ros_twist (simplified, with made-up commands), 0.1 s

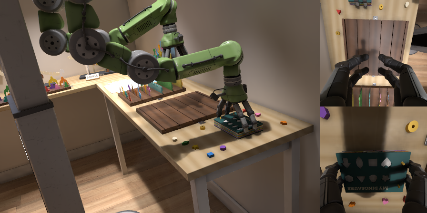R 501 -306 4, 0 -1 -100, 14 99 -1, 126, tips 19 -80 142, 18 81 142, -18 81 143, -18 -81 142. L 481 1 183, -1 -11 -99, -99 14 0, 22, tips 18 19 147, 18 -19 146, -18 -19 147, -18 19 147. Base. Camera -173 -1024 454, 44 83 -34, 85 -51 -16

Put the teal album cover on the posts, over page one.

right_twist: {linear: {x: 0.005, y: 0.010, z: -0.005}, angular: {x: 0.00, y: 0.00, z: 0.00}}
right_gripper: {position: 0.126}
right_thumb: {thumb_x: 0.000, thumb_y: 0.000, thumb_z: 0.000}
right_index: {index_x: 0.000, index_y: 0.000, index_z: 0.000}
right_middle: {middle_x: 0.000, middle_y: 0.000, middle_z: 0.000}
right_ring: {ring_x: 0.000, ring_y: 0.000, ring_z: 0.000}
left_twist: {linear: {x: 0.000, y: 0.000, z: 0.000}, angular: {x: 0.00, y: 0.00, z: 0.00}}
left_gripper: {position: 0.022}
left_thumb: {thumb_x: 0.000, thumb_y: 0.000, thumb_z: 0.000}
left_index: {index_x: 0.000, index_y: 0.000, index_z: 0.000}
left_middle: {middle_x: 0.000, middle_y: 0.000, middle_z: 0.000}
left_ring: {ring_x: 0.000, ring_y: 0.000, ring_z: 0.000}
cmd_vel: {linear: {x: 0.000, y: 0.000}, angular: {z: 0.00}}
